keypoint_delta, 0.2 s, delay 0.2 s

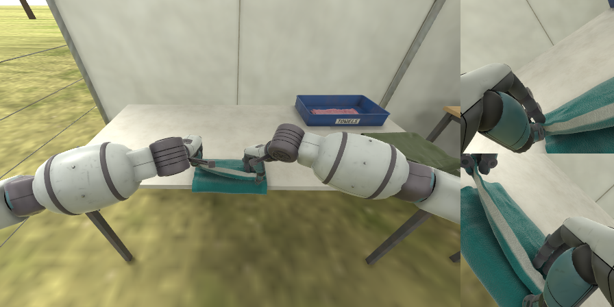R 90 519 511, 0 100 0, -38 0 93, 46, tips 21 25 153, 30 91 154, 6 91 154. L -125 468 528, 0 95 31, 0 31 -95, 0, tips 22 -52 152, 29 -71 154, 6 -67 153. Base. Head 0 39. Camera 555, 0 63 78, 100 0 0

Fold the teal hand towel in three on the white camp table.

R508500494492500503508500498t500501500i500499500m500499500 L500500500t502480492i500515494m500503498 B500500500
